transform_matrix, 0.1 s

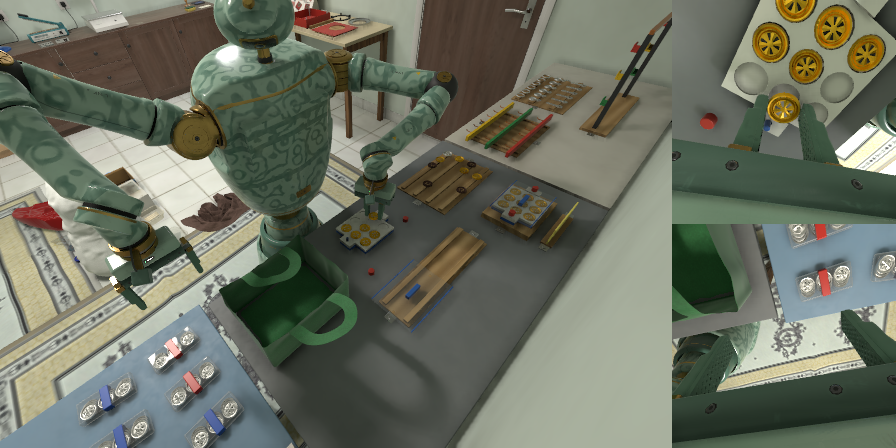R 310 -456 215, 0 0 -100, 0 -100 0, 110. L 363 108 46, 0 0 -100, -94 -33 0, 33. Base. Camera 811 -423 741, -53 44 -73, 68 73 -6
right matrix: 1.000 0.000 0.000 0.310 0.000 -1.000 0.000 -0.456 0.000 0.000 -1.000 0.215; gripper: 0.110
left matrix: 0.335 -0.942 0.005 0.363 -0.942 -0.335 0.001 0.108 0.001 -0.005 -1.000 0.046; gripper: 0.033
base: 0.000 0.000 0.000

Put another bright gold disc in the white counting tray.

right matrix: 1.000 -0.001 0.001 0.310 -0.001 -1.000 0.001 -0.456 0.001 -0.001 -1.000 0.215
left matrix: 0.336 -0.942 0.005 0.363 -0.942 -0.336 -0.002 0.107 0.003 -0.004 -1.000 0.045; gripper: 0.029
